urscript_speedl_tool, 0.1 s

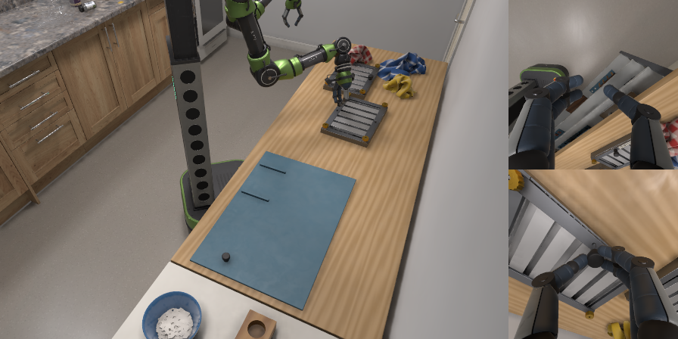R 383 965 1446, 0 100 0, -29 0 96, 14, tips 0 -15 144, 12 15 146, -12 17 146. L 214 906 2147, 0 100 -1, 98 0 21, 30, tips 0 24 145, 12 -23 146, -12 -23 147. Base. Camera 1904, 0 69 72, 100 0 0

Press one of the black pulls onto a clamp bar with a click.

speedl(in_tool([0.005, 0.000, 0.032, 0.00, 0.00, 0.00]), a=5) # right
rq_move(254) # right
set_thumb([0.000, 0.000, 0.000]) # right
set_index([0.000, 0.000, 0.000]) # right
set_middle([0.000, 0.000, 0.000]) # right
speedl(in_tool([0.000, 0.000, 0.000, 0.00, 0.00, 0.00]), a=5) # left
rq_move(195) # left
set_thumb([0.000, 0.000, 0.000]) # left
set_index([0.000, 0.000, 0.000]) # left
set_middle([0.000, 0.000, 0.000]) # left
set_base([0.000, 0.000, 0.00])
